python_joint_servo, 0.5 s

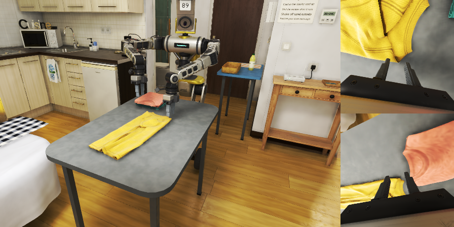R joints 90 24 -100 75 -89 75 -33, 540 -107 113, 7 5 -100, -99 10 -7, 39. L joints 84 13 -107 49 -85 69 -58, 590 125 44, 7 0 -100, -99 9 -7, 40. Torso joints 400. Base. Camera 1617 560 545, -84 -36 -41, -40 92 2
right.servo_j([1.570, 0.419, -1.751, 1.309, -1.547, 1.310, -0.578])
right.gripper.move(0.039)
left.servo_j([1.464, 0.228, -1.860, 0.864, -1.489, 1.213, -1.018])
left.gripper.move(0.040)
torso.move(0.400)
base.move(0.000, 0.000, 0.000)

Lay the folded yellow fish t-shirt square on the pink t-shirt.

right.servo_j([1.566, 0.414, -1.752, 1.302, -1.549, 1.307, -0.579])
left.servo_j([1.448, 0.212, -1.858, 0.825, -1.484, 1.214, -1.040])
